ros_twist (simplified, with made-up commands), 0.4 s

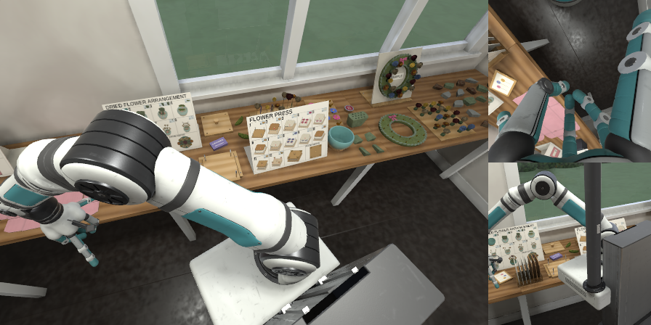R 443 471 258, 0 0 -100, 20 98 0, 11, tips 0 -14 147, 113 -37 129, 8 11 147, -8 11 147, -113 -37 129. Base. Camera 3 154 942, 49 -30 -82, -52 -86 0

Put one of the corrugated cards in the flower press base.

twist: {linear: {x: 0.001, y: 0.000, z: -0.001}, angular: {x: 0.00, y: 0.00, z: 0.00}}
gripper: {position: 0.012}
thumb: {thumb_x: 0.000, thumb_y: 0.000, thumb_z: 0.000}
index: {index_x: 0.000, index_y: 0.000, index_z: 0.000}
middle: {middle_x: 0.000, middle_y: 0.000, middle_z: 0.000}
ring: {ring_x: 0.000, ring_y: 0.000, ring_z: 0.000}
little: {little_x: 0.000, little_y: 0.000, little_z: 0.000}
cmd_vel: {linear: {x: 0.107, y: -0.300}, angular: {z: 0.206}}
